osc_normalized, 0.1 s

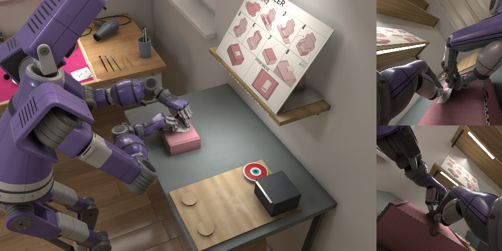R 493 14 880, 81 -8 -58, 58 -7 81, 0, tips 15 40 124, 20 51 125, 4 51 125, -12 47 121. L 548 5 873, 25 -54 -81, -33 73 -59, 0, tips 15 -43 123, 17 -53 126, 6 -44 68, -10 -41 60. Base. Camera 45 -1029 1891, 33 67 -66, 90 -44 0

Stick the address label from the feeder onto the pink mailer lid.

[0.008, -0.001, 0.008, 0.000, 0.000, -0.007, 0.99, 0.000, -0.013, 0.003, 0.000, 0.013, 0.003, 0.000, 0.007, 0.000, 0.000, 0.000, 0.000, 0.000, 0.000, 0.000, 0.000, 0.000, 0.000, 1.00, 0.000, -0.030, -0.016, 0.001, 0.032, -0.013, 0.000, 0.000, 0.000, 0.000, 0.000, 0.000, 0.000, 0.000, 0.000]
